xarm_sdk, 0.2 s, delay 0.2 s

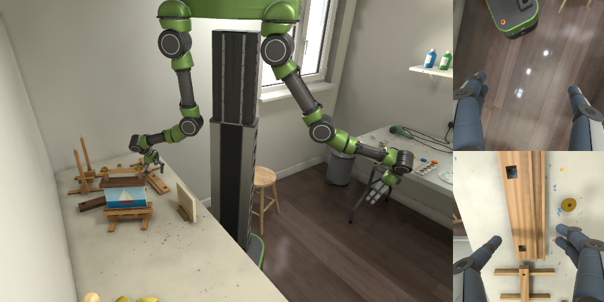R 48 -436 59, 1 0 -100, 82 -57 0, 88, tips 0 -53 145, 12 52 147, -12 52 147. L 34 735 173, -1 -31 -95, -88 46 -13, 126, tips 0 75 145, 12 -74 147, -12 -74 147. Base. Camera 1240 362 955, -85 -25 -47, -29 96 1
right.set_servo_cartesian([47.7, -436.0, 59.2, 179.8, -0.2, 55.0])
right.set_gripper_position(592)
right.move_thumb(0.0, -53.1, 145.2)
right.move_index(11.5, 52.0, 146.9)
right.move_middle(-11.5, 51.7, 146.6)
left.set_servo_cartesian([34.2, 734.8, 172.5, -172.0, -16.0, -119.7])
left.set_gripper_position(850)
left.move_thumb(0.0, 75.2, 145.4)
left.move_index(11.5, -74.1, 146.5)
left.move_middle(-11.5, -74.1, 146.5)
base.move(0.0, 0.0, 0.0)

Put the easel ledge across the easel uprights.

right.set_servo_cartesian([48.0, -433.9, 48.5, 180.3, 0.0, 54.4])
right.set_gripper_position(576)
right.move_thumb(0.0, -51.1, 145.2)
right.move_index(11.5, 50.0, 147.0)
right.move_middle(-11.5, 49.8, 146.5)
left.set_servo_cartesian([34.4, 735.2, 172.2, -172.1, -16.0, -119.6])
base.move(-0.1, -0.1, 0.0)
